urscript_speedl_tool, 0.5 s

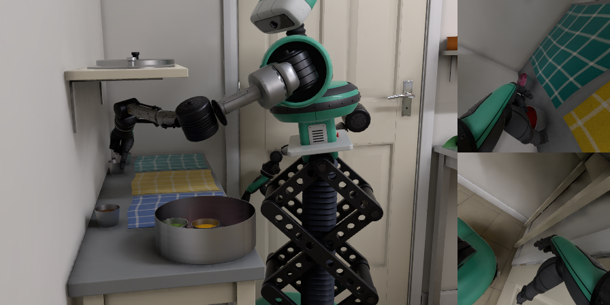R 109 607 1782, 17 99 1, -99 17 -2, 96, tips 15 -12 123, 21 106 124, 4 106 125, -13 107 122, -28 104 102. L -362 357 1555, -22 97 -4, 16 -1 -99, 54, tips 14 0 124, 15 -94 125, 6 -43 74, -10 -40 66, -21 -39 60. Base. Camera 1211, 0 21 98, 100 2 0

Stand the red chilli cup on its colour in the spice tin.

speedl(in_tool([0.000, 0.000, 0.000, 0.00, 0.00, 0.00]), a=5) # right
rq_move(0) # right
set_thumb([0.000, 0.000, 0.000]) # right
set_index([0.000, 0.000, 0.000]) # right
set_middle([0.000, 0.000, 0.000]) # right
set_ring([0.000, 0.000, 0.000]) # right
set_little([0.000, 0.000, 0.000]) # right
speedl(in_tool([-0.015, 0.002, 0.003, -0.01, 0.00, 0.01]), a=5) # left
rq_move(123) # left
set_thumb([0.000, -0.008, 0.000]) # left
set_index([0.000, 0.006, 0.000]) # left
set_middle([0.000, 0.000, 0.000]) # left
set_ring([0.000, 0.000, 0.000]) # left
set_little([0.000, 0.000, 0.000]) # left
set_base([0.000, 0.000, 0.000])
